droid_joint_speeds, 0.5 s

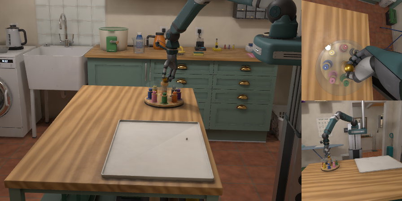R joints 38 68 71 40 90, 554 -346 1004, 37 47 -80, -49 -63 -60, 19, tips 12 31 123, 25 65 125, 6 66 125. Torso joints 911. Base. Camera 400 1516 1469, 12 -95 -31, -99 -13 2

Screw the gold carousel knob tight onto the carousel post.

[-0.05, -0.07, 0.17, -0.11, 1.13, 0.97, 0.004, 0.001, -0.001, 0.000, 0.000, 0.000, -0.001, -0.002, 0.000, 0.000, 0.000, 0.000, 0.000]
